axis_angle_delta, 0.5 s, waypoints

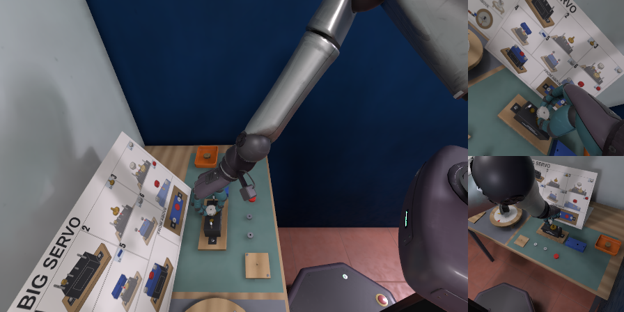R 522 164 97, 0 0 -100, 71 70 0, 20, tips 15 30 124, 24 66 125, 7 64 125, -10 43 56, -22 42 51. Base. Camera 257 384 616, 46 -57 -69, -79 -61 -3

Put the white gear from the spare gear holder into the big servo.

position: -0.1 0.0 -0.9; gripper: 0.5; thumb: 0.1 1.5 -0.5; index: -0.1 -0.7 -0.2; middle: 0.0 -0.8 -0.3; ring: 0.0 0.0 0.0; little: 0.1 -0.1 0.0
base: 0.0 0.0 0.0
